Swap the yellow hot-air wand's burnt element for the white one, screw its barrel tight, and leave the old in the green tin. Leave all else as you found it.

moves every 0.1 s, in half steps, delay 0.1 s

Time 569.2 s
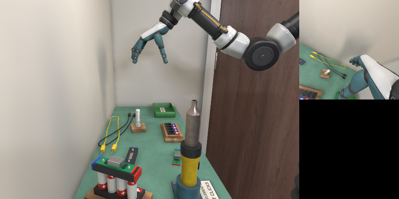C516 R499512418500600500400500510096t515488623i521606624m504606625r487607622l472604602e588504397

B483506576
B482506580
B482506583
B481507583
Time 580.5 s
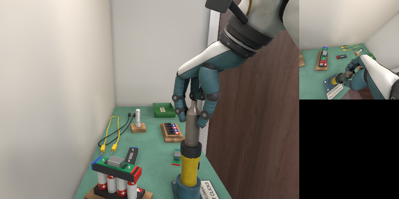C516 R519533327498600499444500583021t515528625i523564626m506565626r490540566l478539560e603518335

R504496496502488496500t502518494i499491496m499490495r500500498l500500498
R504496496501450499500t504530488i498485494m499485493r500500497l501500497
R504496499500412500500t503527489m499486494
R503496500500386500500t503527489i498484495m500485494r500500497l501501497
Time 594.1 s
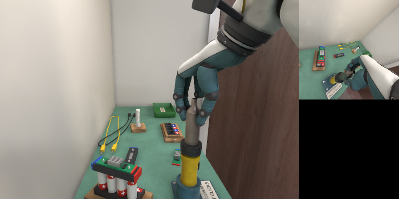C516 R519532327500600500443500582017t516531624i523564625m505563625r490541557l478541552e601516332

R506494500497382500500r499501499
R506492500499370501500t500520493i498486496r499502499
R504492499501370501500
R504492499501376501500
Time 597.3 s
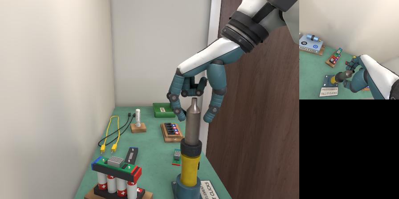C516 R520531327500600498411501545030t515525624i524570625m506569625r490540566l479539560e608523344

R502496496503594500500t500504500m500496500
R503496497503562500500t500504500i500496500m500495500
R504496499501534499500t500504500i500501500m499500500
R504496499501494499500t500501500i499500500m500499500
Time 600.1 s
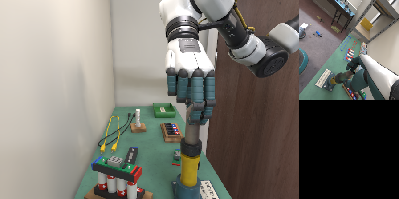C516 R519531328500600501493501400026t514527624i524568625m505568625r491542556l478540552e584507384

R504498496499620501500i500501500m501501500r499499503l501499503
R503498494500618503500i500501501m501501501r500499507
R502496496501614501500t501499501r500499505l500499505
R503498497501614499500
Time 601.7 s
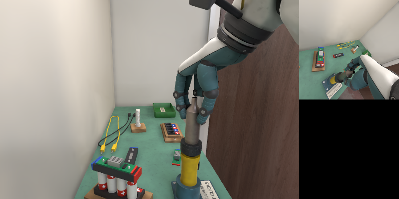C516 R519531327500600500451500587018t515531624i524565626m506565625r490540565l479539559e600516332

Rt503519493i498488496m500490496r500500497l501501497
Rt503524491i497485495m499487495r500500497l501500497
R504494499500498500500t504528488i497483494m499485493
R503494500500474500500r500500497l500500498
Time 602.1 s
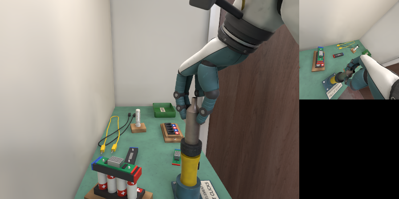C516 R520531327500600500451500587017t515532624i524565625m506564625r490540561l479539555e600516332

R503494503500444500500t504526489m500486494l500500498
R503494503500408500500t503525489i498484494m500487494r500501497
R503494503500384500500t502524490m501488495l500501498
R501494501500372500500t501523491i498485495m501490496
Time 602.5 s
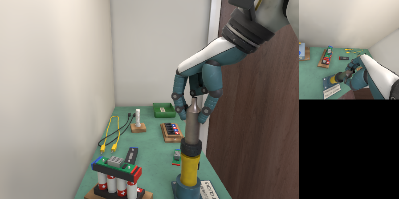C516 R520531327500600500421500561016t517532624i524565625m505563624r491541558l479539553e604519336

R501494501500368500500t500522492i498486496r499501499
R500494500499374501500t500521492i497487496m500491496r499501499l500501499
R501494499499380501500t500520492
R501494499500386500500t500519493i498488496m499492496r500501499l500501499
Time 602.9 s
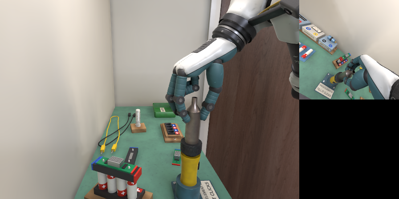C516 R519531328500600500401500484017t516532624i524564625m506563625r490542557l479541551e606524357

R501494499500386500500i498489496
R501494499500386500500t500521492i498488496m500491496r500501499
R501494499499382499500
R501494499499378499500t501524490i498486495m500489495
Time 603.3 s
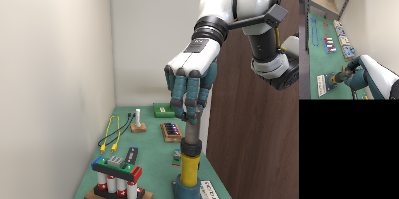C516 R519531328500600501438501421017t515532624i524564625m506563624r490543556l478542551e597516383

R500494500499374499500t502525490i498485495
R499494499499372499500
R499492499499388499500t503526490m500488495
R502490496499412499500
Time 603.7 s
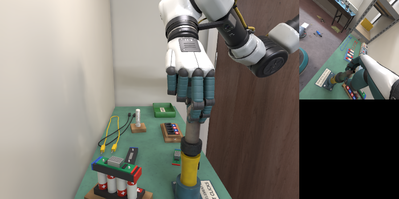C516 R519531328500600501514501401017t515532623i524564625m506563624r490543556l478542551e583507384

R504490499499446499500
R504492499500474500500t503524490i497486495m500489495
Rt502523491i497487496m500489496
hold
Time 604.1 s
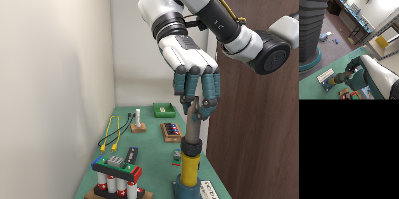C516 R519530327500600500545500411017t515532623i524564625m506564624r490543556l478542551e576503374

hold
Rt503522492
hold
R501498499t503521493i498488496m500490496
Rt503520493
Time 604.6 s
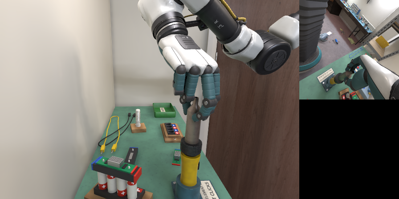C516 R519530328500600500545500411017t515532624i524564625m506564625r490543556l478542551e576503373

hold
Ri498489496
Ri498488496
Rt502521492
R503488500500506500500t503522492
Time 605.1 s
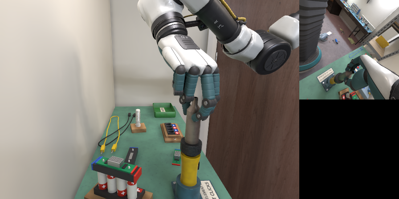C516 R519530327500600500545500411017t515532624i524564625m506564625r490543556l478542551e576503373

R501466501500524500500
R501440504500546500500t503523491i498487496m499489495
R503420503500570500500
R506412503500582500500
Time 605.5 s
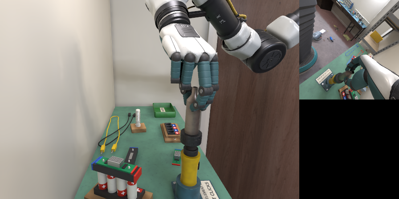C516 R519524328500600500527500404017t515532624i524564625m506564625r490543556l478542551e577503378

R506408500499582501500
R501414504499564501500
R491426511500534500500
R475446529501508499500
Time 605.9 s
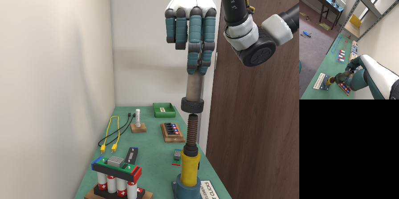C516 R519508329499600500481500402017t515532623i524564625m505563625r490543556l478542551e579499391

R458476551500492500500i498486495
R442508572500490500500
R433540586500488500500
R434568585500486500500
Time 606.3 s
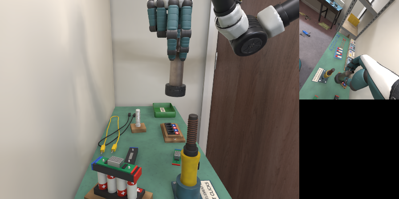C516 R510505339500600500483500401016t515532623i525564625m505563625r490543556l478542551e575491396

R449596568500484500500
R466618543500484500500
R484632521501486501500
R496636507501486501500
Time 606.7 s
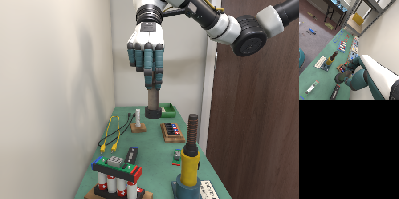C516 R501524351501600499493500400016t515532624i525564625m505563625r490543556l478542551e575491395

R503638500501488501500
R504628499500488500500
R504606499
R503578500500494503500
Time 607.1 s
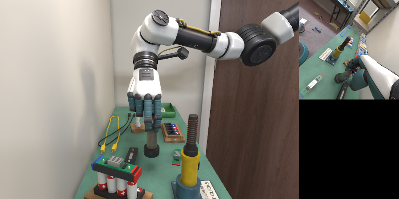C516 R501550352501600500501500400016t515532624i525564625m505563625r490543556l478542551e576498386

R503550500
R504532499t501514496i498492498m501494498
R503514500t500502500i500499500m500499500
R504510499t500499500i500502500m500502500
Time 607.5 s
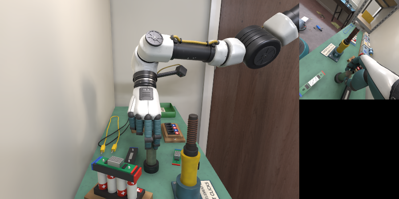C516 R500559352499600499503499400017t515531624i524563625m506563624r490543556l478542551e575500381

Rt500497500i500504500m499504500
Rt500493500i500508500m500507500r500499501l500499501
Rt501491500m500508500r500497503
Rt500493500i499504500m501505500r500498506l500499504
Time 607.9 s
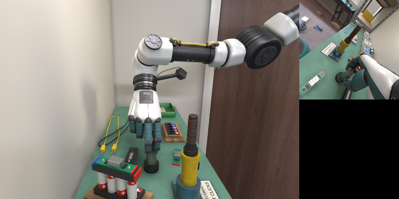C516 R500561352500600500503500400028t515526624i525569625m505569625r490542556l478541551e575500380

Rt500497500m501501500l501499504
Rr500500503l501499506
Rr500500502
R504494502r500500502l500499504
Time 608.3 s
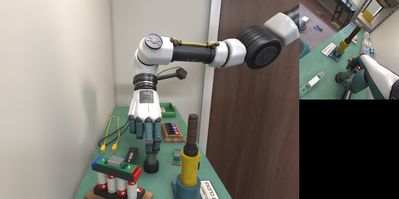C516 R500561352500600500503500400035t515521624i524572625m506572625r490540562l479540556e575500380

Rr500500502l500500502
Rr500500502
R504494499r500500502
Rr500500502
hold
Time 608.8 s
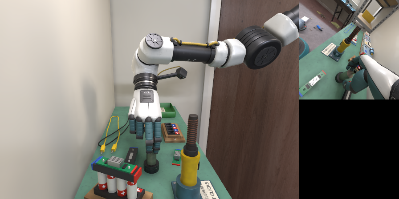C516 R501560352500600500503500400035t515521624i524572625m506572625r490540565l478539559e575500380

R504470499
R503438500
R501400501500510500500
R503380500500520500500t500502500i500499500m500499500
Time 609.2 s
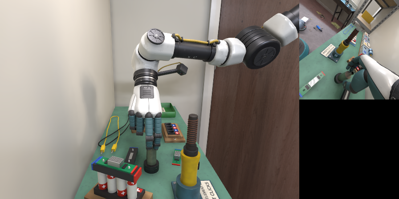C516 R501556352500600500503500400035t515521624i524572625m506572625r490540566l479539559e576500383

R512370489500532500500t501505500i500498500m500498500
R523372475500538500500t500502500i500499500m500499500
R545394446499542499500t500507499i500497500m500497500r500500499
R564424422499542499500t500498500i500500501m500500501r500500501
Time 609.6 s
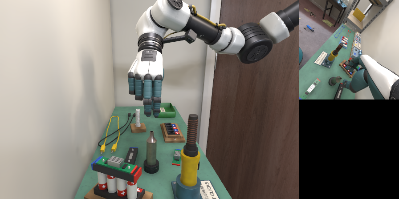C516 R502533350499600500485500401031t515525624i524570625m506570625r490540566l479539559e579496395

R573450408499538499500
R570464411500534500500i500501500r500500501
R557486426499528499500
R544510444499520499500
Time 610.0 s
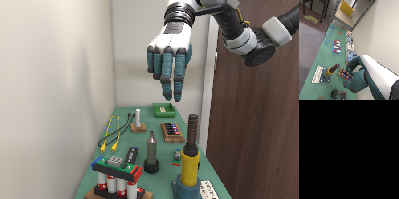C516 R514522335499600500461500408031t515524624i524570626m506570626r490540567l479539559e585501397

R528542468501512499500
R513564485t500503500i500496500m500496500
R504570496t500511500i500488500m500488500
R501560499t500511500i500489500
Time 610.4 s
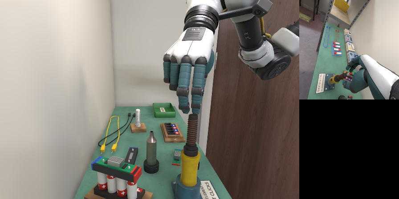C516 R519528328500600500452500412031t515523624i524570625m506569626r490540567l479539559e591510389

R501536499t500509501i500494500m500494500
R503518500500500500500t500503500i500500499m500500499
R503506500t500502499i499496499m500496498r500500499
Rt501514494i498490497m500490496r500500497l500500498
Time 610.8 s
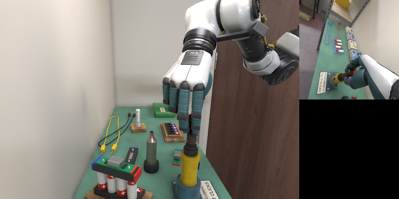C516 R519537328500600500453500412014t515533625i524561626m506561626r490540567l479539559e595513387

Rt502524490i498485495m499485494
Rt503526489i497485494m499485493r500500497l501500497
Rm499485493r500500497
R503494500i497486495m500486494r500500497l501501498
R503486500t503524490i498486495m500487494r500500497l501501498
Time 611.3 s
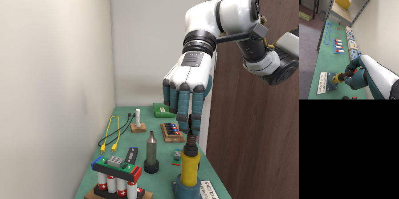C516 R519537328500600500453500412010t515534624i523559625m505559625r490540563l479539556e595513387

R503474500t502522491i498487495r500500497l500500498
R503460500t502519493i498488496m500488495l500500498
R503448500501504504500t502517494i498490497m500490496r500501497l500500498
R503438503505512511500t501516494l500501498
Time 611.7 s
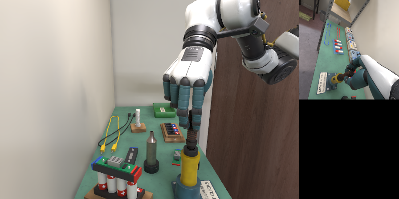C516 R519534328500600500453500412010t515534624i524559625m505559625r490540559l479540554e594512388

R504436513511522517500t501514495i498492497m500492496
R506450533515530522500t501512496m500493497r499501499l500501499
R506472558519536526500t501512496i498493497l500501499
R504490588526544530500t501514495r500501499
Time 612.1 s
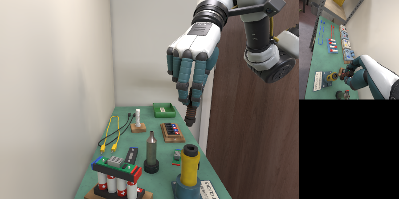C516 R519523331491599506442500418010t515533624i524559625m505559625r490541557l479541552e594512389

R503498610533548532500t501517494i498492497m500492496r500501499
R501502626537552531500t501519493i498490497m500490496
R500506633539552529500t502522492i498489496m500489495r500501499
R498510634540550525500i498488496
